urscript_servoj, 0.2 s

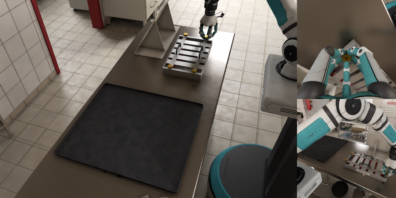R joints 45 48 80 0 52 -128, 510 -444 63, 0 0 -100, 13 99 0, 21, tips 0 -19 146, 17 -6 146, 11 15 146, -11 15 146, -17 -5 146. Torso joints 742. Base. Camera 296 1046 933, 28 -66 -69, -93 -36 -4
servoj([0.7800, 0.8421, 1.3968, 0.0011, 0.9024, -2.2261])
rq_move(221)
set_thumb([0.000, -0.019, 0.146])
set_index([0.017, -0.006, 0.146])
set_middle([0.011, 0.015, 0.146])
set_ring([-0.011, 0.015, 0.146])
set_little([-0.017, -0.005, 0.146])
set_torso([0.742])
set_base([0.000, 0.000, 0.0000])

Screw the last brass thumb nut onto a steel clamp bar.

servoj([0.7796, 0.8446, 1.3952, 0.0014, 0.9024, -1.7548])
rq_move(245)
set_thumb([0.000, -0.009, 0.141])
set_index([0.003, -0.001, 0.138])
set_middle([0.004, 0.002, 0.139])
set_ring([-0.004, 0.003, 0.139])
set_little([-0.004, -0.001, 0.139])
set_base([0.000, 0.000, -0.0003])
